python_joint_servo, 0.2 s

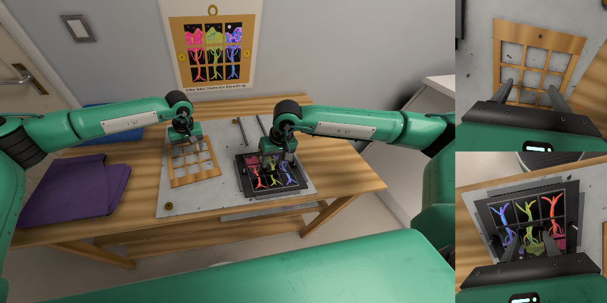R joints 81 56 -88 123 -97 88 -112, 473 -236 64, -1 0 -100, 1 100 0, 49. L joints 86 25 -94 95 -94 85 -101, 586 58 57, 0 0 -100, -15 99 0, 76. Torso joints 588. Base. Head -10 49. Camera 133 -14 556, 65 -11 -75, -17 -99 0
right.servo_j([1.413, 0.969, -1.542, 2.146, -1.700, 1.538, -1.956])
right.gripper.move(0.049)
left.servo_j([1.508, 0.431, -1.643, 1.655, -1.636, 1.478, -1.764])
left.gripper.move(0.076)
torso.move(0.588)
base.move(0.000, 0.000, 0.000)
head.move(-0.168, 0.850)

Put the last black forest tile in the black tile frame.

right.servo_j([1.407, 0.968, -1.545, 2.144, -1.706, 1.534, -1.956])
right.gripper.move(0.039)
left.servo_j([1.501, 0.430, -1.645, 1.650, -1.639, 1.473, -1.766])
head.move(-0.171, 0.851)
